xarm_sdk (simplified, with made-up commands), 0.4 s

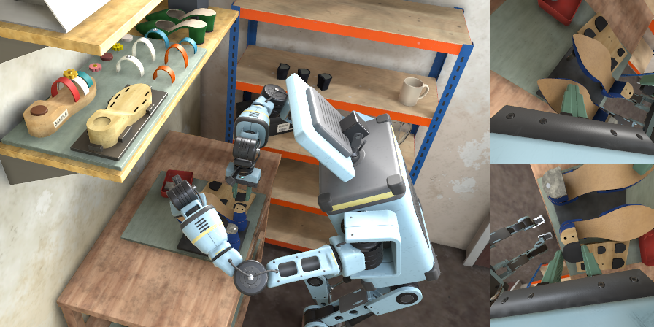R 449 2 177, 0 1 -100, 99 -16 0, 35. L 595 89 150, -7 -47 -88, -94 -27 22, 0. Base. Camera 373 1098 1283, 5 -75 -66, -99 -12 6
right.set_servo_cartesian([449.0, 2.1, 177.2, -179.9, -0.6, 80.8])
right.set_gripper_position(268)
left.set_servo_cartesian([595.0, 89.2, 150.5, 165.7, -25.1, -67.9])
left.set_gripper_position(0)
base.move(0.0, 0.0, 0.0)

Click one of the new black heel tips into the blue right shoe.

right.set_servo_cartesian([450.1, 5.1, 173.2, -179.9, -0.6, 81.8])
right.set_gripper_position(177)
left.set_servo_cartesian([595.2, 89.0, 128.6, 164.9, -23.5, -67.4])
left.set_gripper_position(3)
base.move(0.0, -0.2, 0.0)
